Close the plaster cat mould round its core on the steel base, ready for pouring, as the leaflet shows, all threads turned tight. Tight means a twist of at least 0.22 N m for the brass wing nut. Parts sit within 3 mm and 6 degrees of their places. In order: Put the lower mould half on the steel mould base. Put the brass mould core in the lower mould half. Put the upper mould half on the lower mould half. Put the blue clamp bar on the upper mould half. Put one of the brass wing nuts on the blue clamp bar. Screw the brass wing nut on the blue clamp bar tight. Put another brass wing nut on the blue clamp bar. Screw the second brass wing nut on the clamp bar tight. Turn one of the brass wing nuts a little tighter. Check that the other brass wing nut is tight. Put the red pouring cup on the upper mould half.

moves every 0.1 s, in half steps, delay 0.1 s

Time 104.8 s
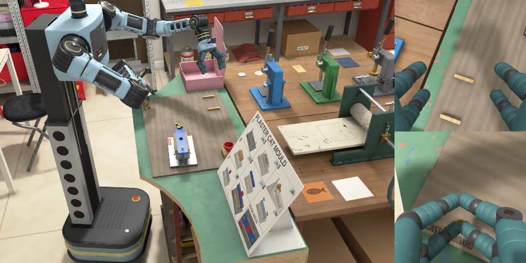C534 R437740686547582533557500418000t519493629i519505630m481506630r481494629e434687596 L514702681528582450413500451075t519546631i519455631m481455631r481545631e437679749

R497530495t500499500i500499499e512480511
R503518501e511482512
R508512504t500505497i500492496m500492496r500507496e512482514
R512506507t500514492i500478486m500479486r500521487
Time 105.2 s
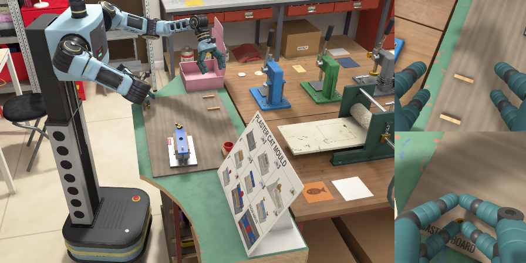C534 R437745686547582533557500418000t519491630i519506630m481507630r481493630e436684598 L514702681528582450413500451075t519546631i519455631m481455631r481545631e437679749

R513504508t500517490i500475483m500475483r500525483
R514504510t500509496i500485491m500483491r500517491
R514504510t500502499i500495497m500493497r500508497
R516504509t500497501i500502500m500499500r500501500
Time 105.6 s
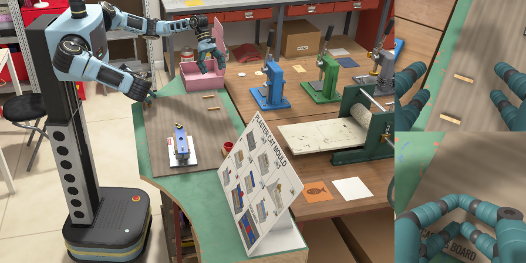C534 R439745687547582533557500418000t519493628i519504629m481506629r481493629e437682599 L514702681528582450413500451075t519546631i519455631m481455631r481545631e437680749

R514506510
R514506510i500501500m500499500r500501500
R513506508t500504499i500494497m500493497r500507497
R512506507t499514493i500479487m500479487r500521487
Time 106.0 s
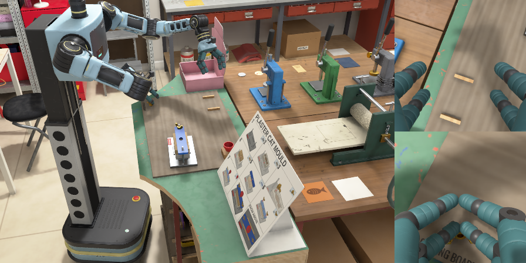C534 R441746689547582533557500418000t519491629i519506629m481507629r481493629e437682601 L514702681528582450413500451075t519546631i519455631m481455631r481545631e437680749

R511502505t499522486i500469476m500468475r500532475
R510486508t500516490i500476483m500478484r500522484
R510468508t500509495i500485491m500486491r500514491
R508448504t500502499i500494497m500495497r500505497
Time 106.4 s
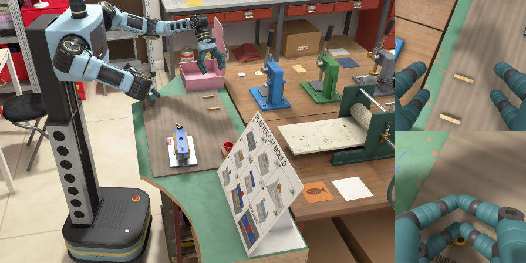C534 R443746691547582533557500418000t519493628i519503628m481504628r481496628e437681601 L514702681528582450413500451075t519546631i519455631m481455631r481545631e437680749

R504436502t500496502i500503502m500504501r500496501
R499448498499500498500i500504502m500504501r500496501
R499466498i500503501
Rt500505498i500494497m500494497r500506497
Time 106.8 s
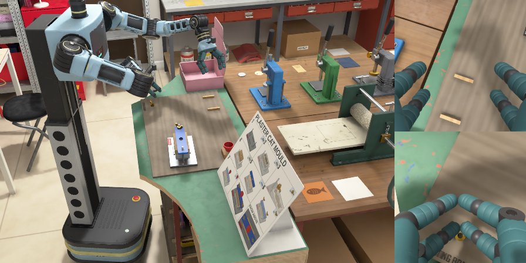C534 R444738691547582533557500418000t519490630i519506629m481508629r481492629e439678601 L514702681528582450413500451075t519546631i519455631m481455631r481545631e437680749

Rt500515492i500479487m500479487r500521488
Rt500523486i500469476m500469476r500531477
Rt500519488i500473479m500473480r500527480
Rt500512494i500482488m500481488r500518488
Rt500505498i500491495m500490495r500509495
Rt500499501i500499500m500499500r500500501
Rt500496502i500504502m500504502r500496502
hold
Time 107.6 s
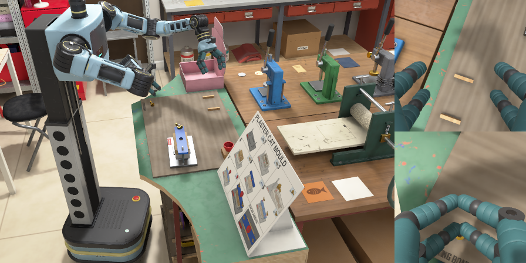C534 R444736691547582532557500418000t519491629i519504628m481506628r481493628e440677601 L514702681528582450413500451075t519546631i519455631m481455631r481545631e437680749

hold
Rt500508496i500488494m500488494r500512494
Rt500519489i500474482m500474483r500526483
Rt500523486i500469476m500469476r500531476
